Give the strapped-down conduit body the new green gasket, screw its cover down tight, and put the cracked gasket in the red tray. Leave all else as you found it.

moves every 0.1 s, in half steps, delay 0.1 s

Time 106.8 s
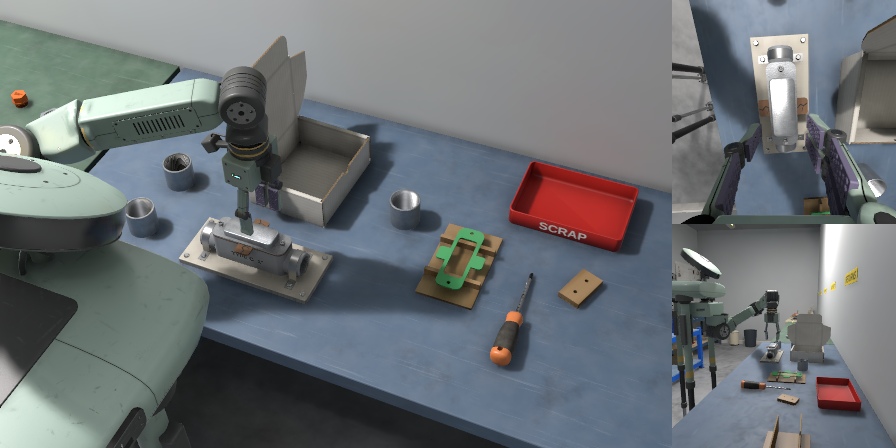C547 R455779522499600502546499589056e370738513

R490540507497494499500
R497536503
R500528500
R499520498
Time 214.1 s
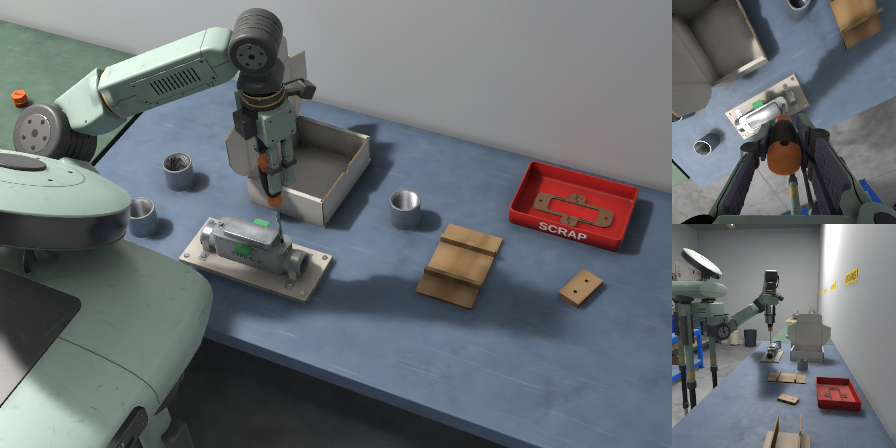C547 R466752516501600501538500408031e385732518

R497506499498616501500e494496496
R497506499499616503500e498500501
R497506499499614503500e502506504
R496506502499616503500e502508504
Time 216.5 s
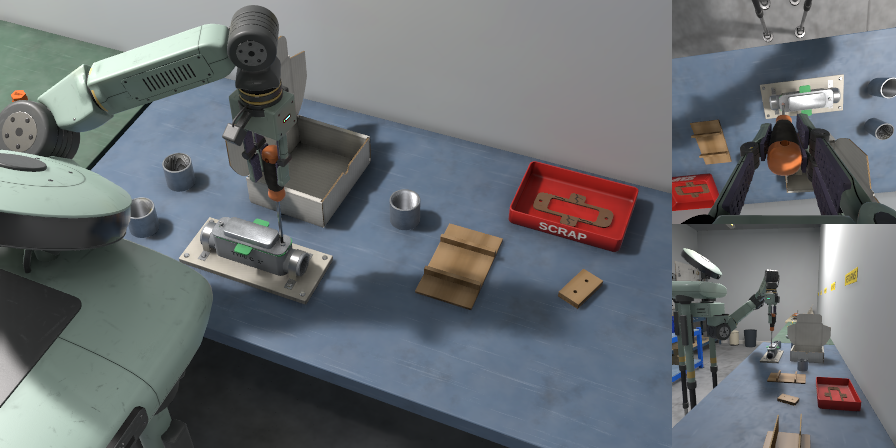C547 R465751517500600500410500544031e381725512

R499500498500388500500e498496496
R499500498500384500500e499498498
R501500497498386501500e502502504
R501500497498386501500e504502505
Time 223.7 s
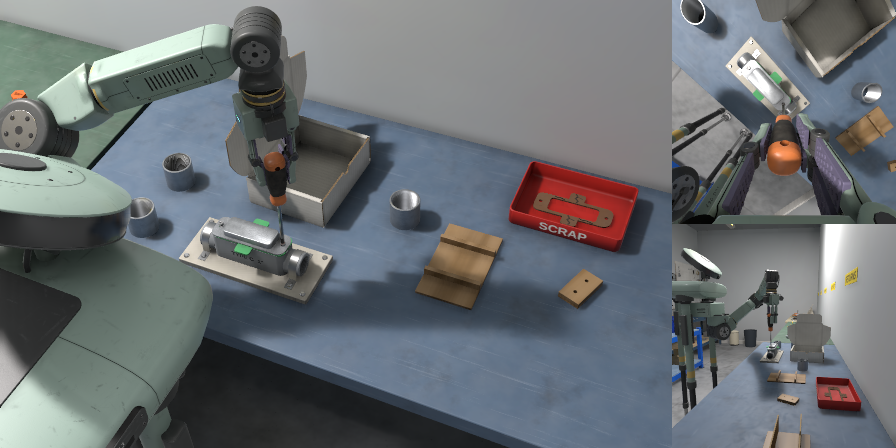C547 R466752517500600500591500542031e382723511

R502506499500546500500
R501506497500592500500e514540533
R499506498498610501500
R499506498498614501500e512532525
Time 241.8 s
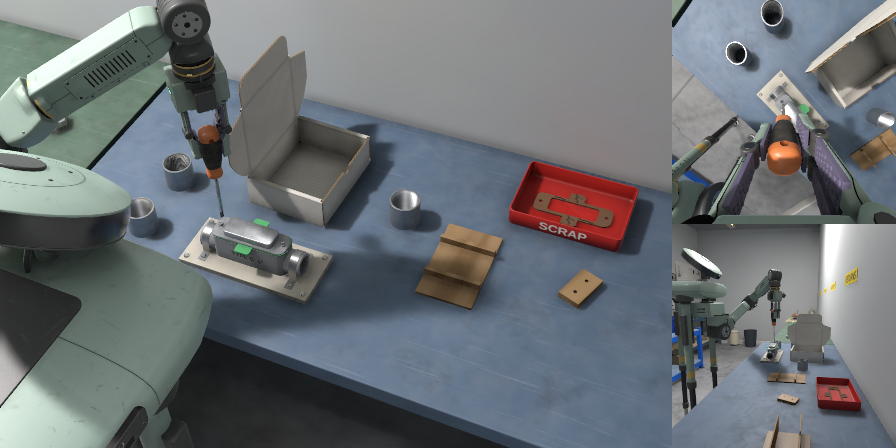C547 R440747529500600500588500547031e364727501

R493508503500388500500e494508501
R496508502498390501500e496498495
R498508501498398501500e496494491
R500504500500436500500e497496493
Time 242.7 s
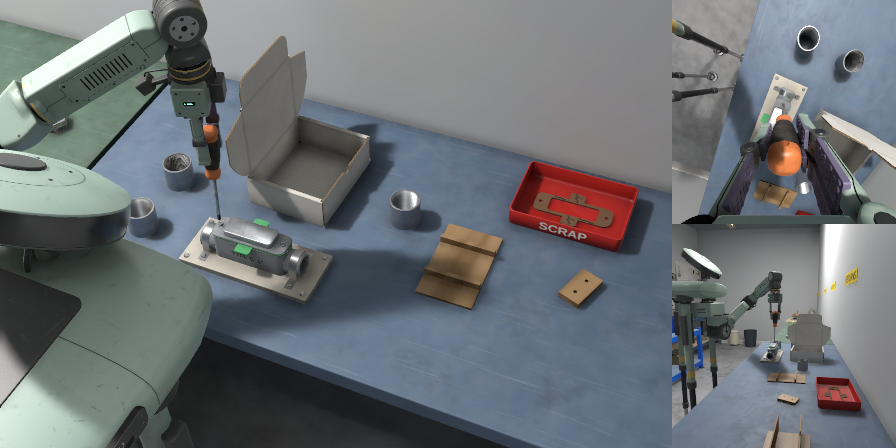C547 R438749530500600500505500600031e362727499

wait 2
R502504499
R504508498
R502512499
R500514500500508500500
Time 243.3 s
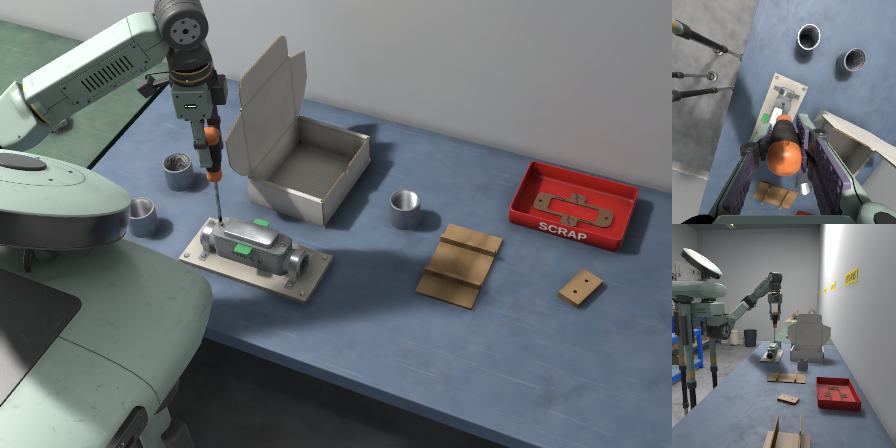C547 R439751530500600500505500600031e362727499

R500510500500546500500e497508504
R502508499500586500500e500524518
R502508499500604500500e501526520
R500506500499610498500e501516511
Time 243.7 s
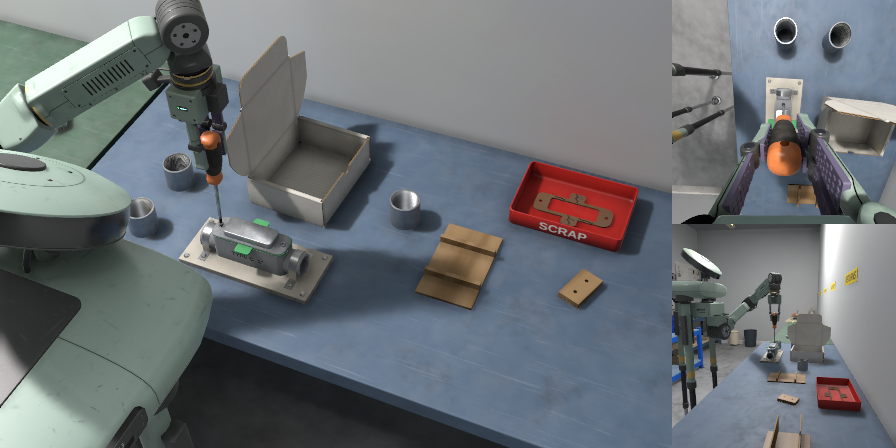C547 R439751530500600501547500588031e362730501

R499506498499608498500e497504499
R501506497500608500500e498504501
R501506497498610501500e499508507
R499506498498610501500e500506504
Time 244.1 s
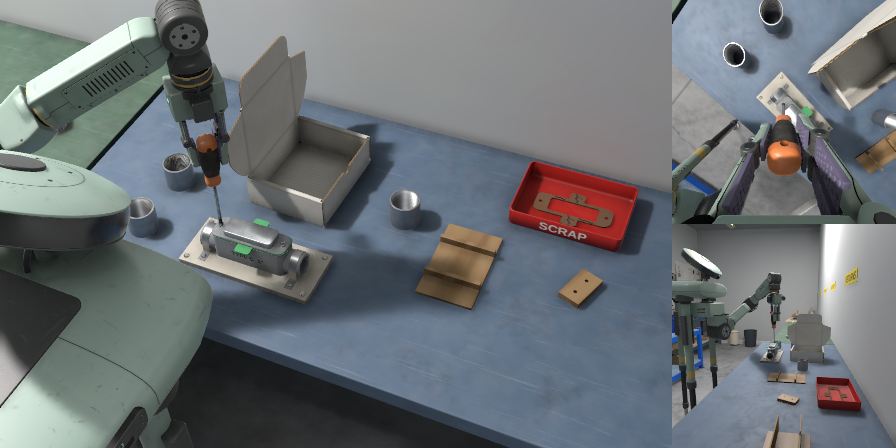C547 R439751529500600501599500515031e363732503

R497506499497610499500e496502497
R497506499498612501500e497502499
R499506498498610501500e499500498
R497506499498610501500e499504503
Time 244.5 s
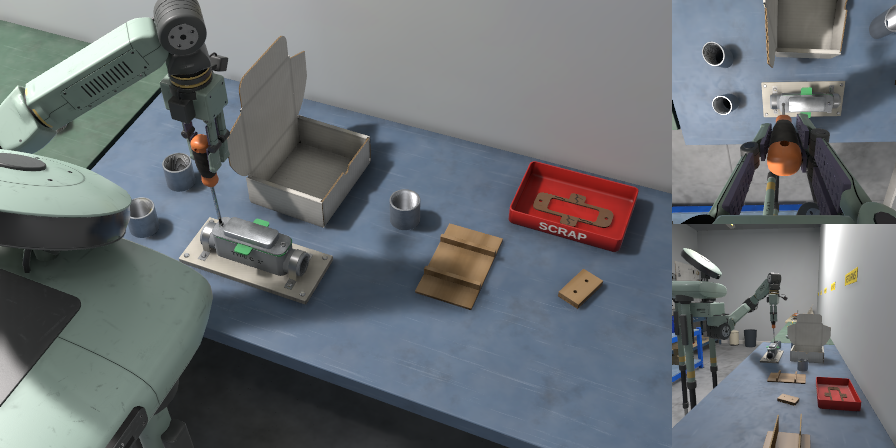C547 R439751529501600501584500446031e362732503

R497506499498610501500e498504501
R498506501498608501500e500500500
R498506501499612503500e500500500
R498506501499612503500e499498498
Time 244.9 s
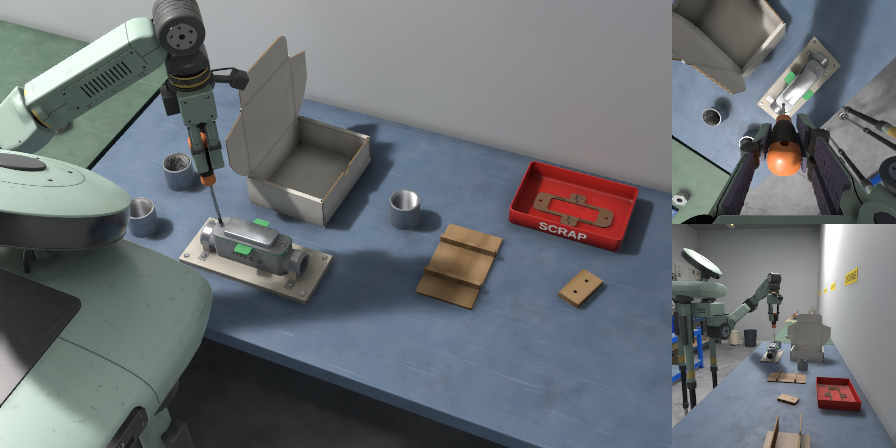C547 R438752529501600500517500401031e362732502

R498506501500608500500e497502499
R498506501500608500500e499500498
R499506503501612502500e501502502
R499506503501610502500e501502502
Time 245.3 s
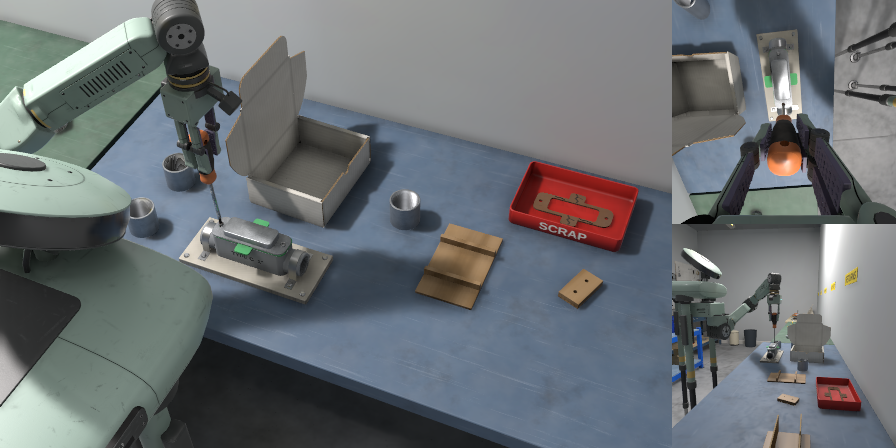C547 R438752529501600500432501427031e362732502

R499506503501612502500e501502502
R499506503500608500500e500500500
R499506503500610500500e499496498
R501506502501610502500e500498500
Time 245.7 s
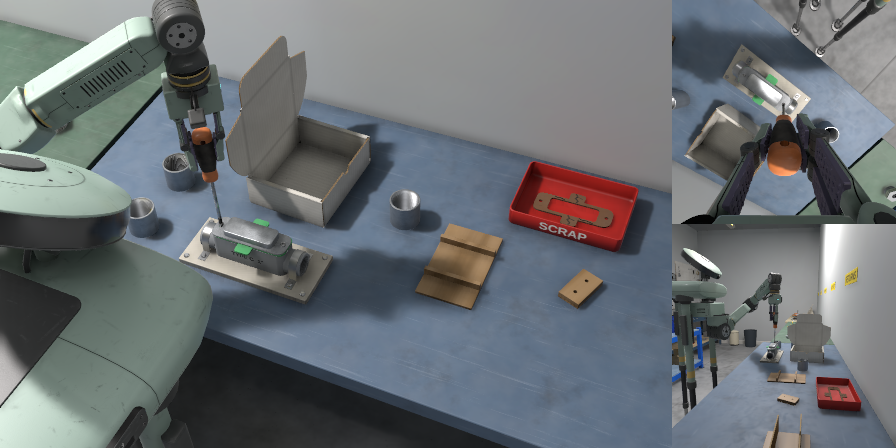C547 R438752530501600500400501502031e362732502

R501506502501608502500e503508507
R501506502500602500500e503508505
R501506502500562500500
R501506502500524500500
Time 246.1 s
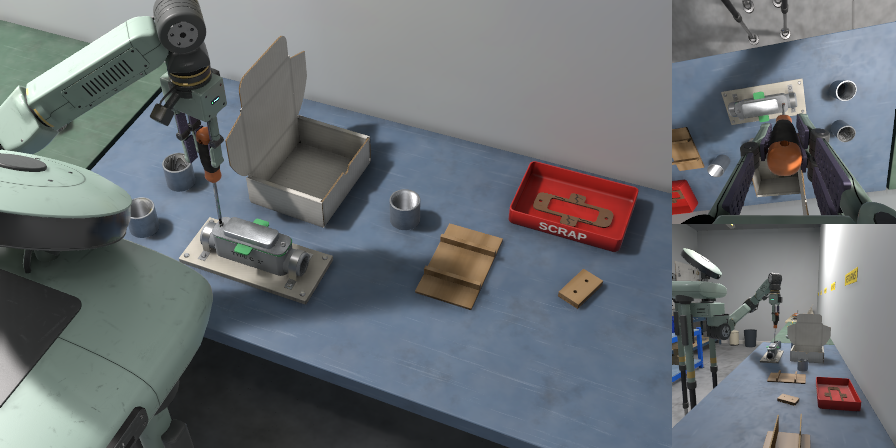C547 R438752530500600500423500564031e362733503

hold
hold
R500500500
R500496500500492500500
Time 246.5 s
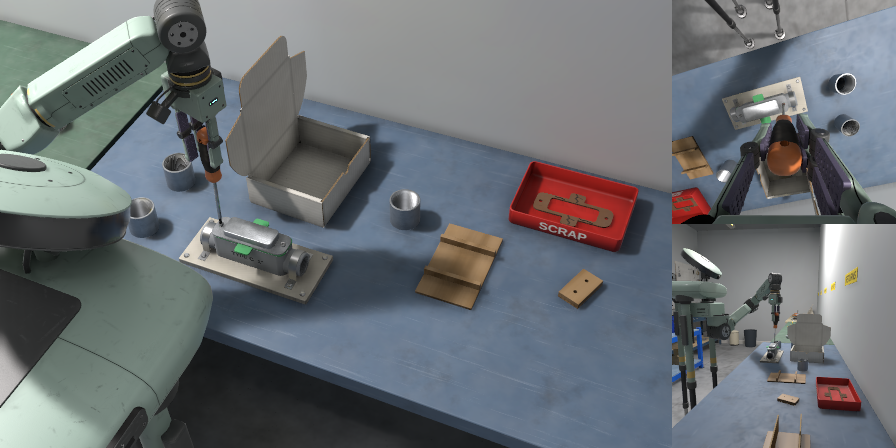C547 R438752530500600500424500565031e363733504

R500494500500452500500
R499496498501410502500e493468472
R499498498501390502500e495482485
R500500500500388500500e496498495
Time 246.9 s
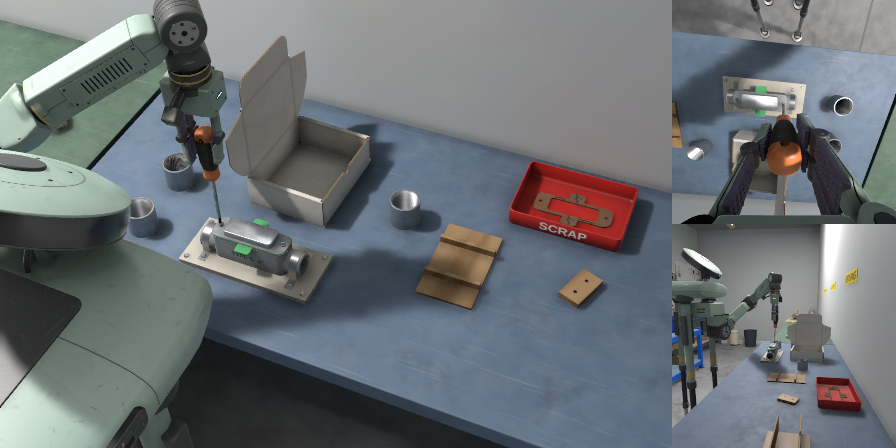C547 R438751529499600500403499524031e362729500

R498500501499388498500e496502497
R499500498500386500500e498500496
R501498497500388500500e499498498
R501500497500386500500e500504504
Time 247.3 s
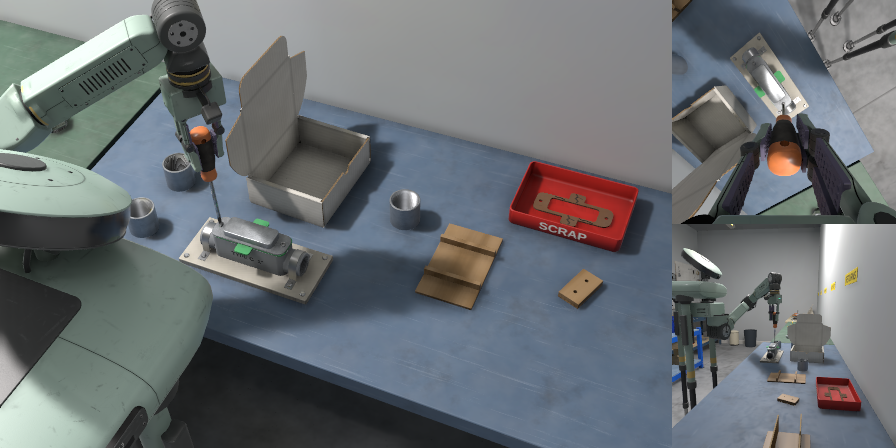C547 R438751529500600500418500443031e362728499

R499500498500384500500e501506506
R501500497498386501500e502502504
R502500499498388501500e502498499
R502500499500386500500e501496497
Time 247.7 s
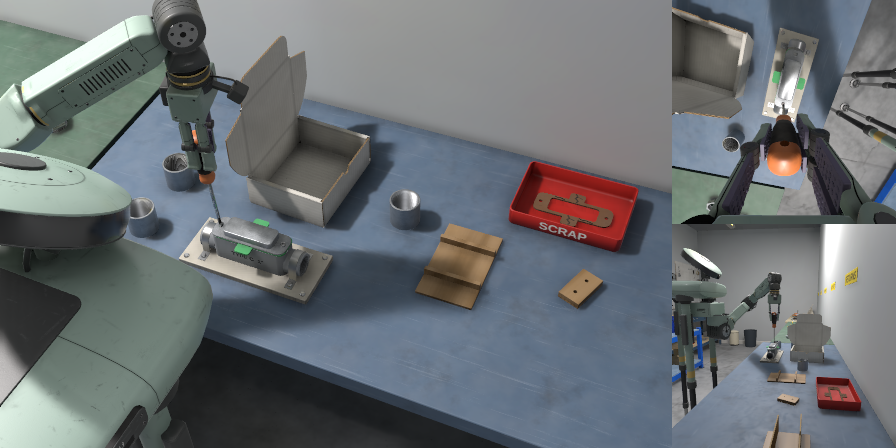C547 R438751529500600500491500400031e362729500

R502500499500386500500e501496497
R502498499501386502500e502498499
R501500502498384501500e503500501
R501500502500384500500e500498500
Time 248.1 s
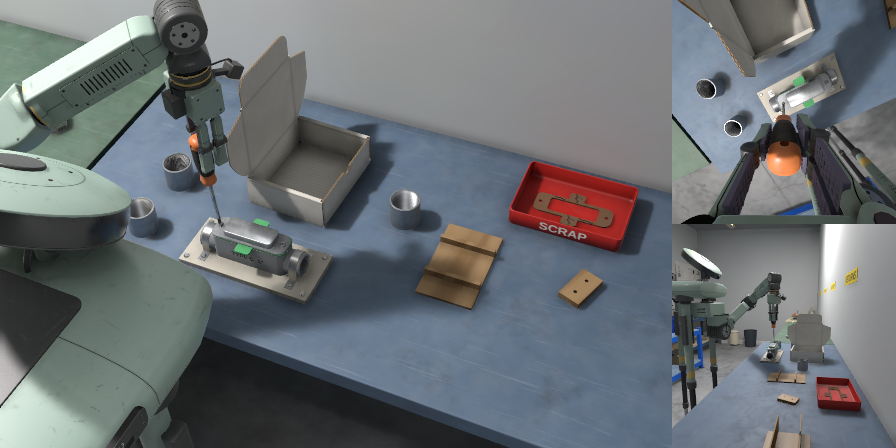C547 R439751529500600500570500428031e362728500

R500500500500386500500e501504506
R502498499500386500500e503504505
R501500502498386501500e504500503
R501500502498384501500e503500501
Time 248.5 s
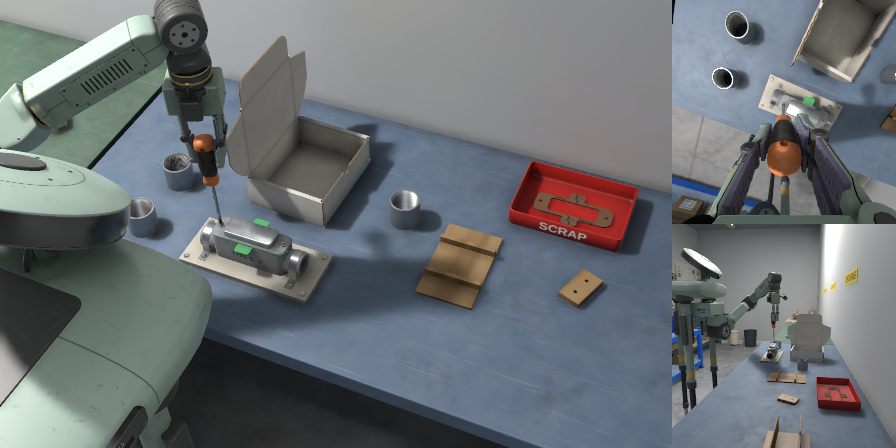C547 R439751529500600500599500517031e362729500

R501500502500384500500e501500502
R501500502500394500500e501502502
R500504500500434500500e499504503
R500510500500484500500
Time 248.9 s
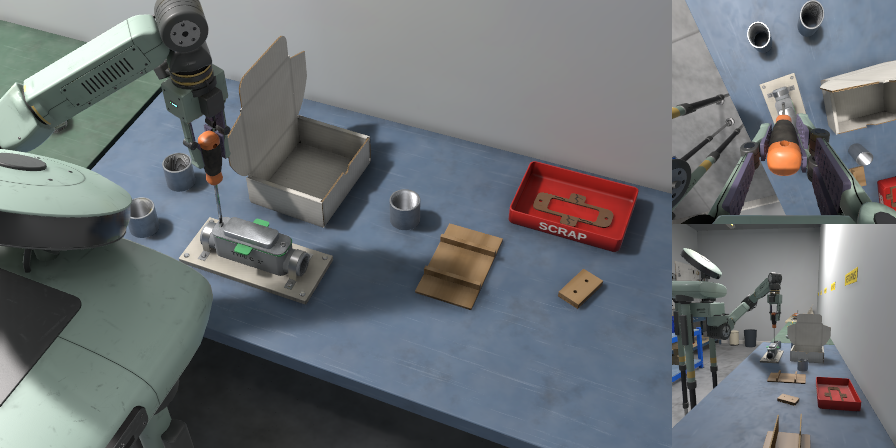C547 R439751530500600500563500578031e362729500

R500508500500544500500e502516513
R500506500498592501500e502518514
R500506500498610501500e501508506
R499506498500614500500e497502499
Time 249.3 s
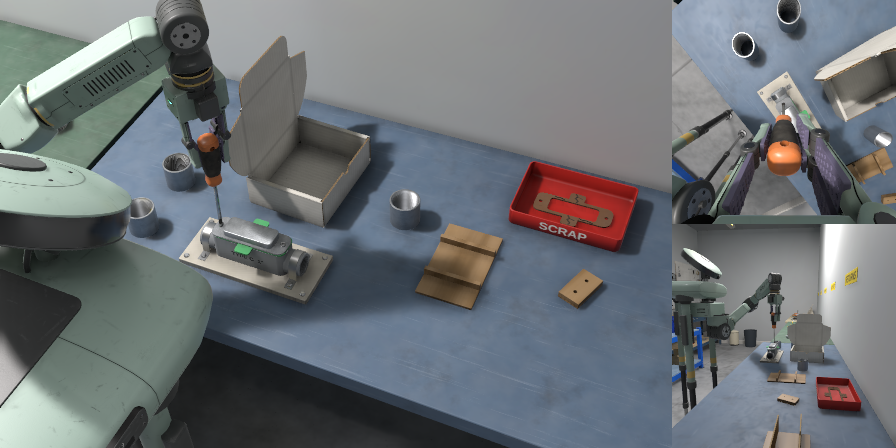C547 R439752529500600500590500543031e363731502

R498506496500616500500e496504500
R499506498498614501500e497506504
R497506499498616501500e499506503
R497506499498616501500e498506501
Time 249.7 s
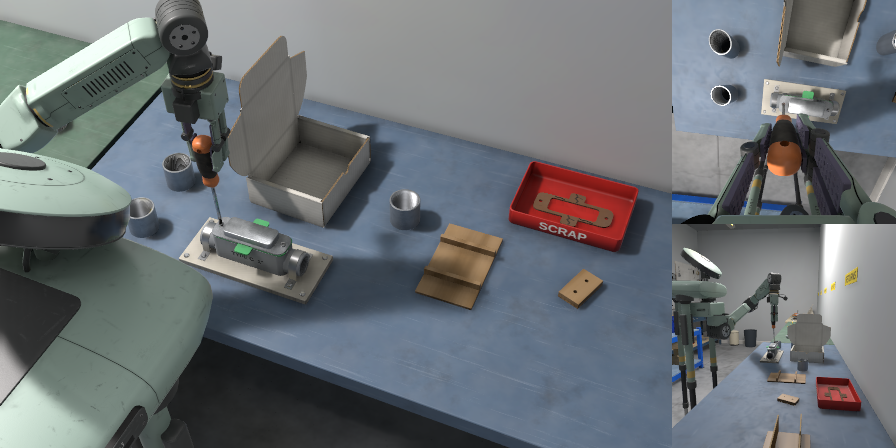C547 R439752529500600501591500460031e362731503

R497506499498614501500e498504501
R498506501498614501500e497502499
R498506501498616501500e497502499
R498506501498616501500e497496495
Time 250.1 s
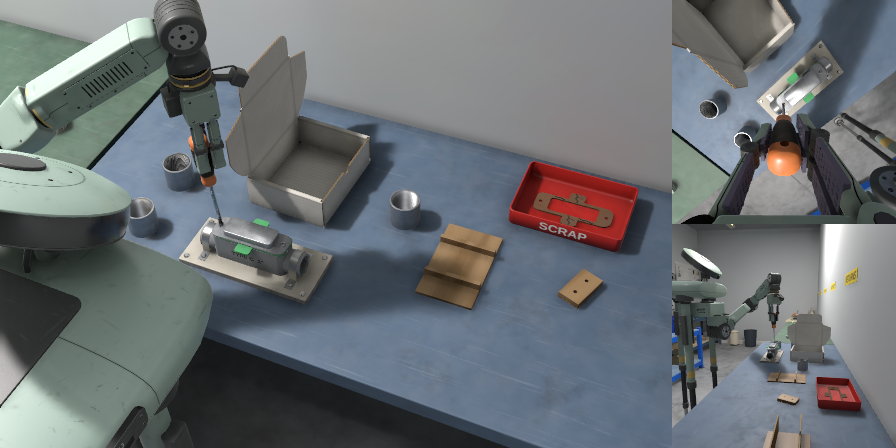C547 R438752529500600500528500404031e362732503

R496506502500614500500e497496493
R496506502500614500500e496500497
R498506501500614500500e499504503
R499506503501616502500e502504504
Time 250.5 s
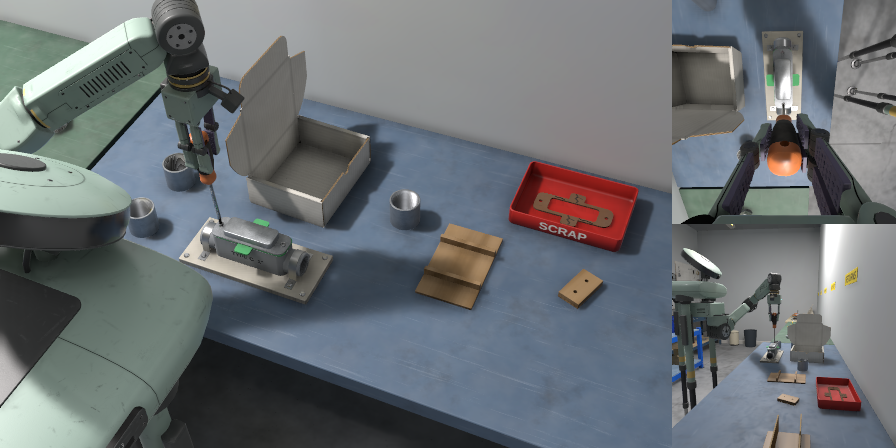C547 R438752529501600500437501423031e361732502

R501506502501616502500e502504504
R499506503501616502500e502502504
R499506503500618500500e499502503
R499506503500616500500e500500500
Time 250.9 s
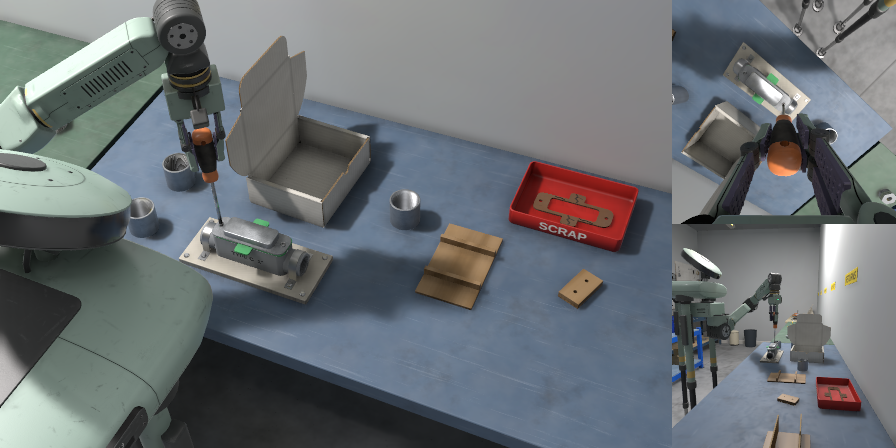C547 R438752529500600500401500487031e362732502

R501506502500616500500e501498497
R501506502500606500500e503512510
R501506502500568500500
hold
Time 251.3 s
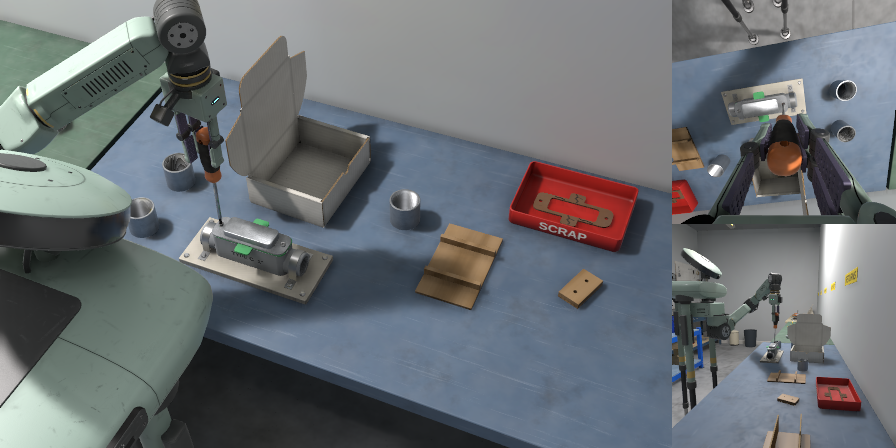C547 R438752530500600500423500564031e363734504

hold
R500506500
hold
R500500500
R500496500500494500500
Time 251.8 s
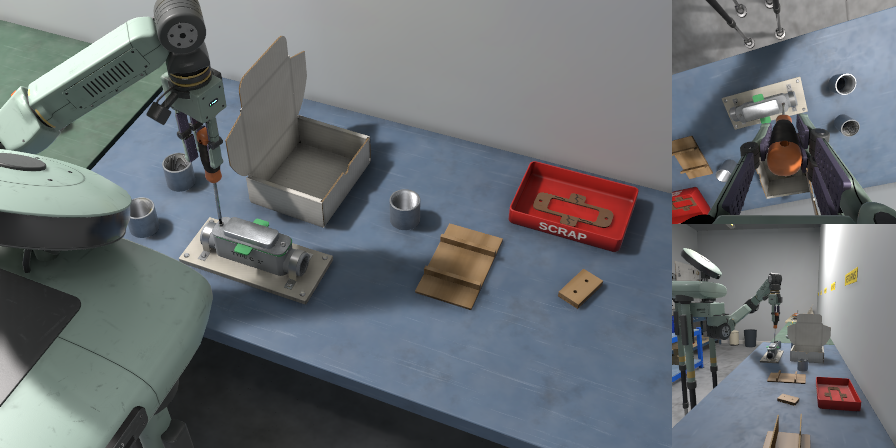C547 R438752530500600500424500565031e363734504

R500494500500454500500e496468473
R499496498500410500500e493464468
R497498499500390500500e496482482
R498500501500386500500e497496495
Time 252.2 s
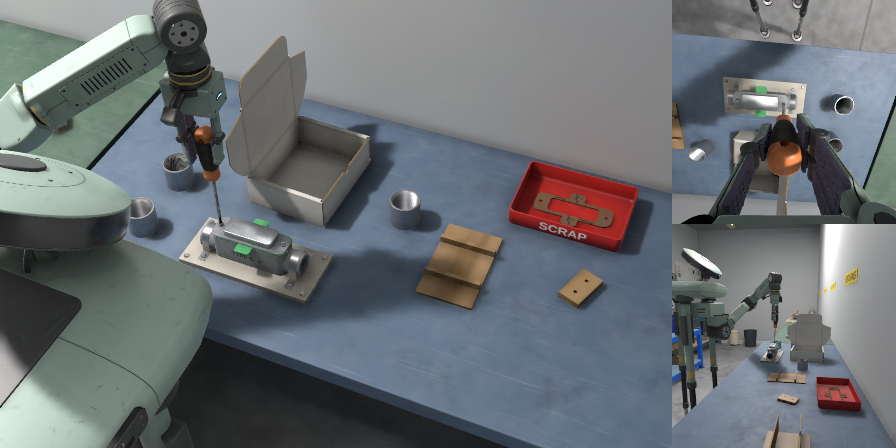C547 R438751530500600500401500515031e362729500

R499500498500384500500e499498498
R501500497500386500500e499498498
R501500497500386500500e500498500
R499500498498386501500e502502504
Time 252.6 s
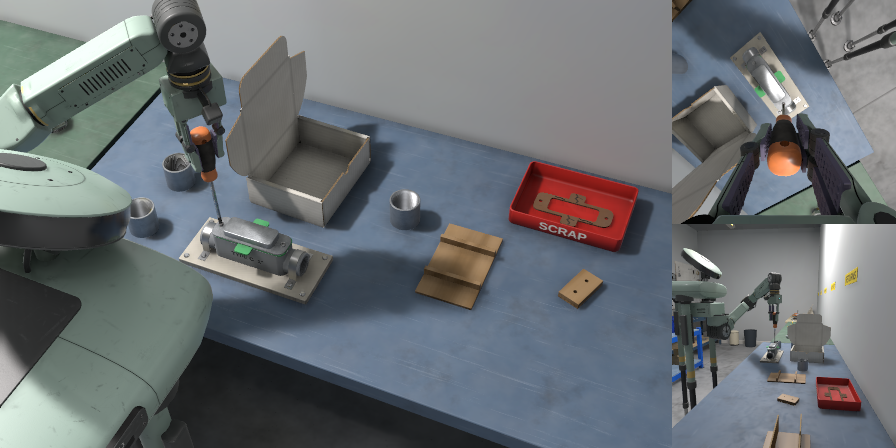C547 R438751529500600500425500434031e361728499

R499500498498386501500e503506505
R502500499500388500500e501504502
R502500499500386500500e500498500
R502498499500386500500e500498500
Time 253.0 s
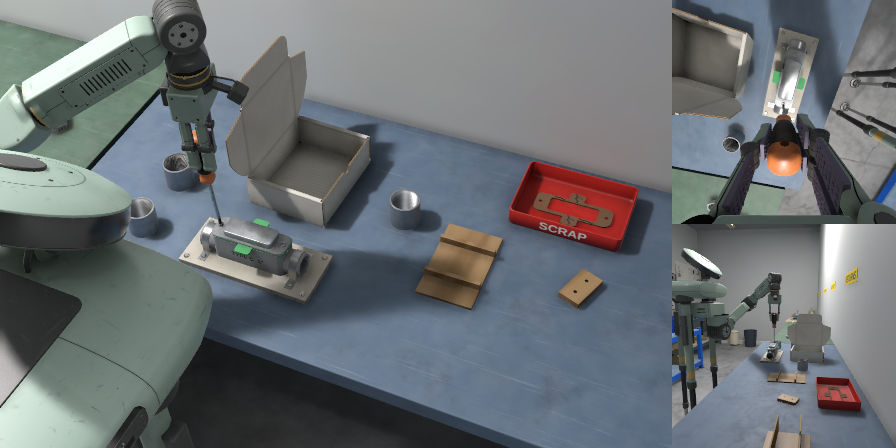C547 R438751529500600500491500400031e362729500

R502500499500386500500e502498499
R502500499500388500500e502498499
R500500500498386501500e502496499
R500500500498388501500e503496501
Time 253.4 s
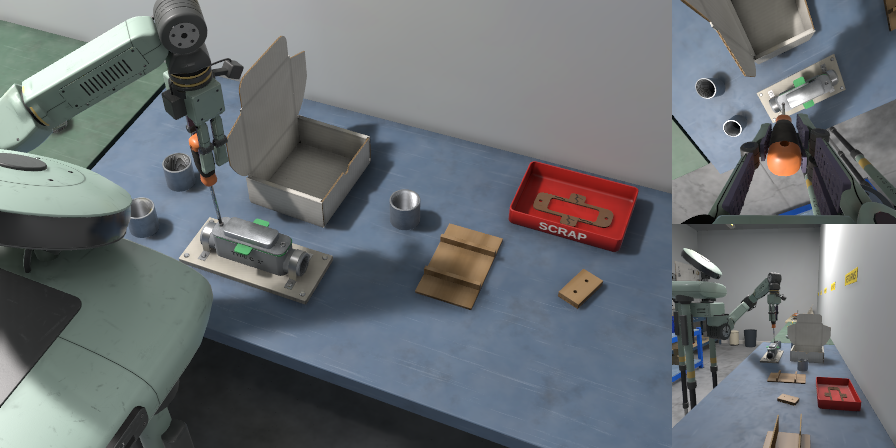C547 R439751529500600500570500429031e362729500

R501500502500386500500e503498501
R503500501501384502500e503504505
R501500502500386500500e503506507
R501498502500384500500e502502504
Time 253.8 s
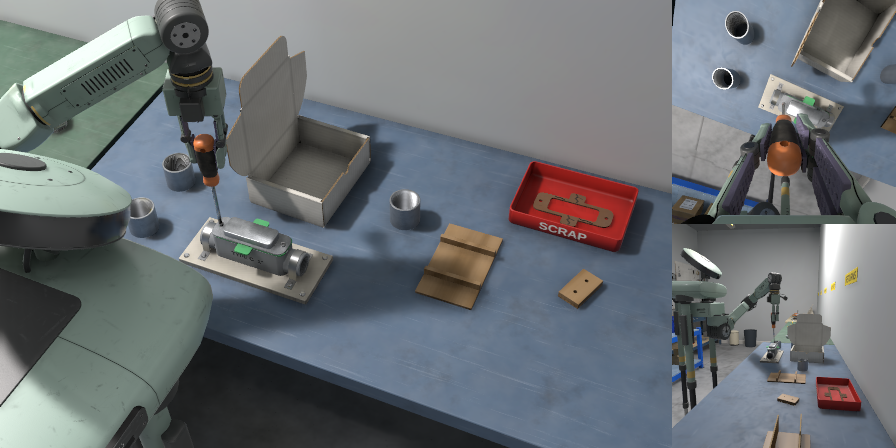C547 R439751529500600500598500518031e362729500

R499498503498386501500e502498499
R501500502498394501500e501496497
R500506500500434500500
R499510498500486500500e496506502
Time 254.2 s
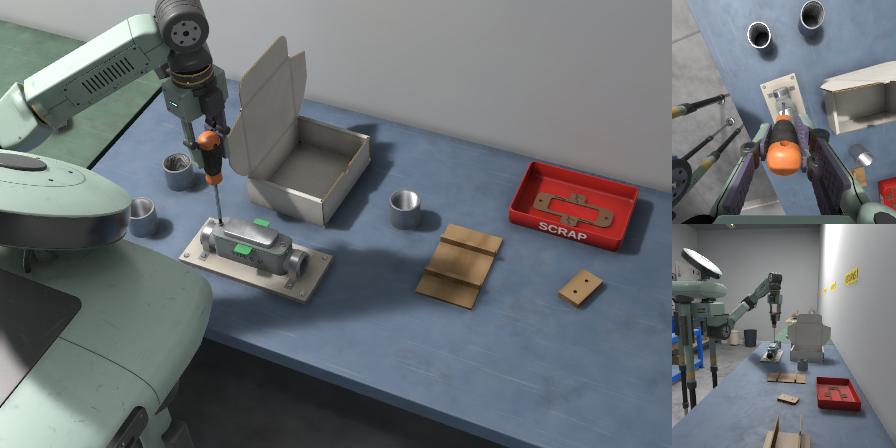C547 R439751530500600500565500576031e362728500

R499506498500546500500e502528523
R502506499498592501500e505526524
R500506500498610501500e503512510
R499506498500616500500e498504501
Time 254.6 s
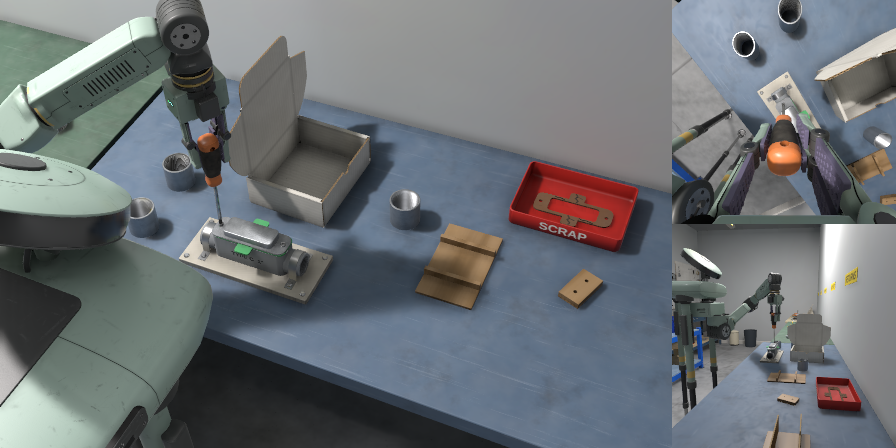C547 R439752529500600500590500544031e362731503

R499506498500616500500e496502497
R499506498498616501500e497502499
R497506499498618501500e498504501
R497506499498616501500e497506504
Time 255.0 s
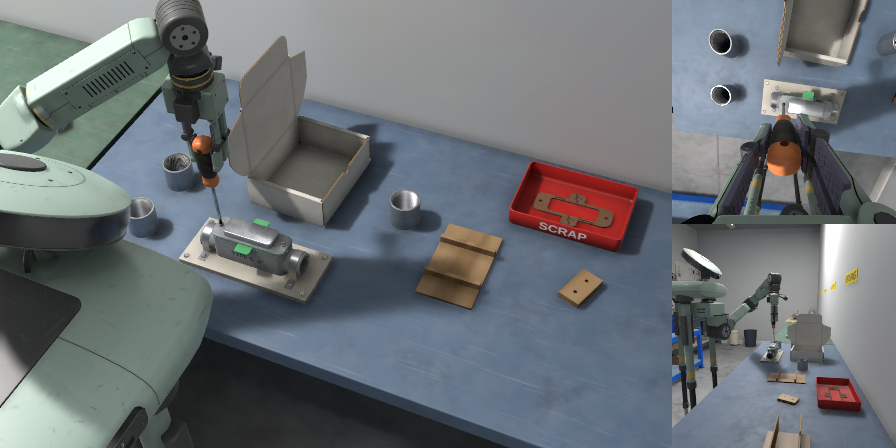C547 R439752529500600501586500450031e362731502

R497506499498614501500e497506504
R497506499498614501500e499506503
R498506501498616501500e498500496
R498506501498618501500e497496495
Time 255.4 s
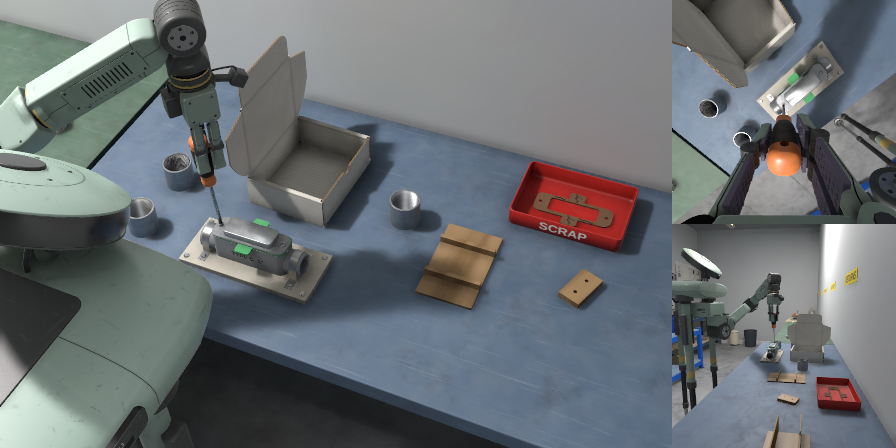C547 R438752529501600501530500404031e362732503

R498506501498618501500e498496496
R498506501500616500500e497500499
R498506501500614500500e500502500
R499506503500616500500e501502502
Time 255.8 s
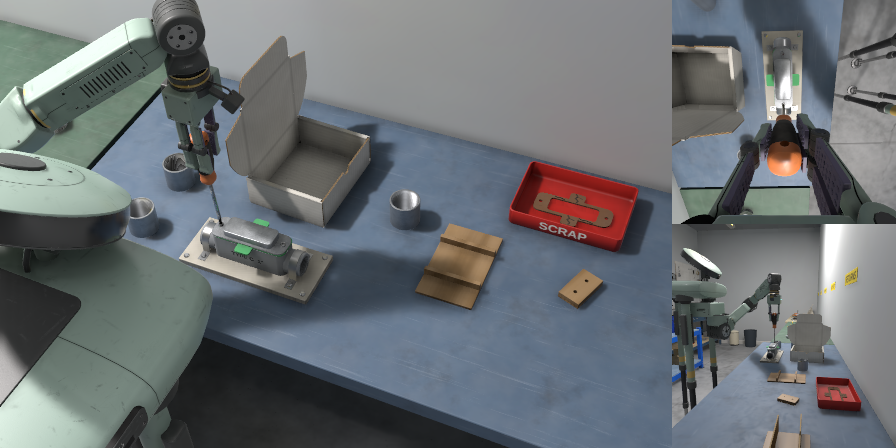C547 R438752529501600500446501416031e361731502

R499506503501618502500e502502504
R501506502501614502500e502504504
R501506502500614500500e502504504
R501506502500616500500e502504504
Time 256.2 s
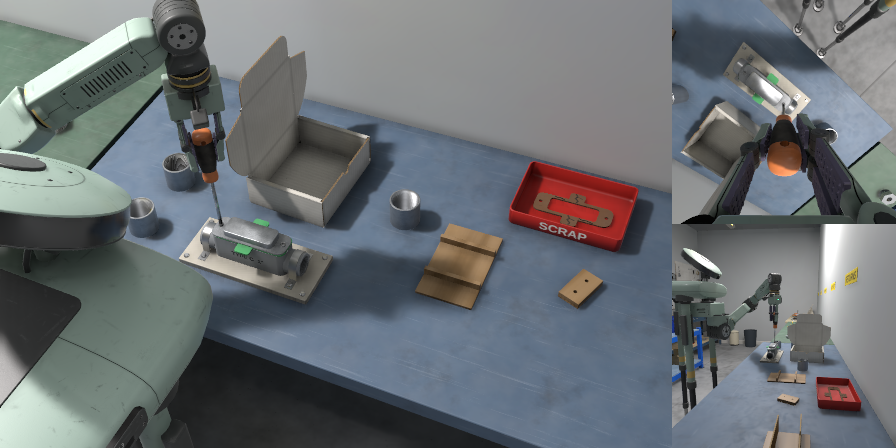C547 R438752529500600500401500486031e362732502

R501506502500618500500e501502502
R501506502500610500500e505516515
R501506502500568500500
R501506502500528500500
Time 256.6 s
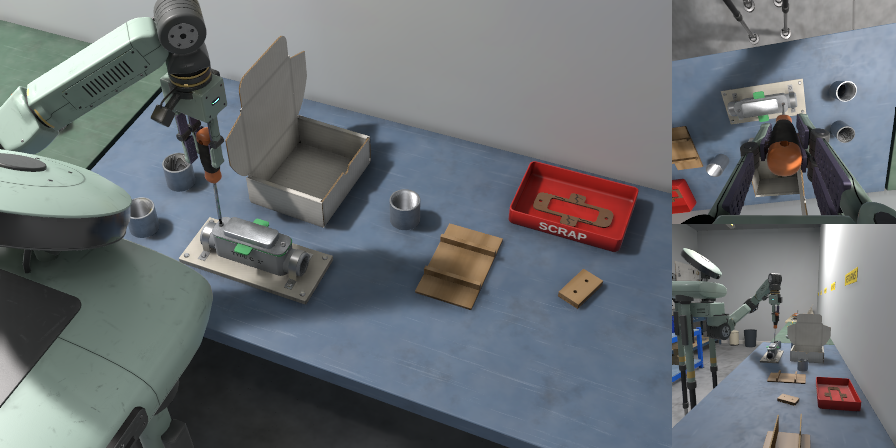C547 R438752530500600500421500561031e362733504

hold
R500506500
hold
R500500500
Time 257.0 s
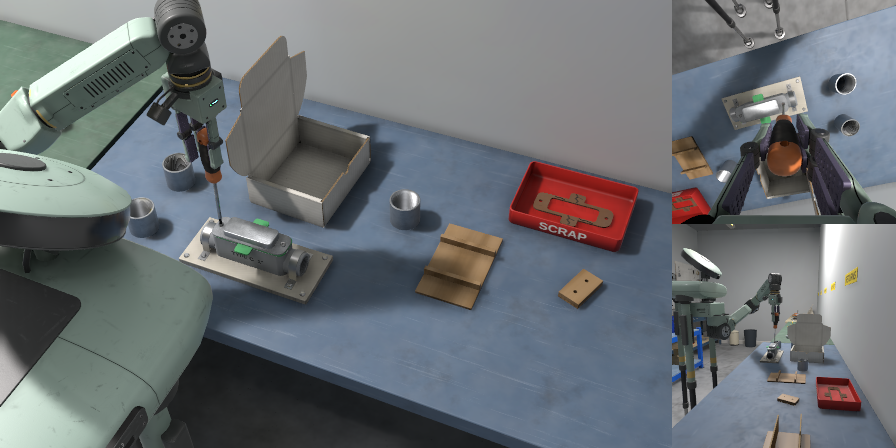C547 R438752530500600500424500565031e363735505

R500496500500492500500e499486489
R500494500500452500500e494464469
R497496499500410500500e494464469
R497498499500392500500e495484485
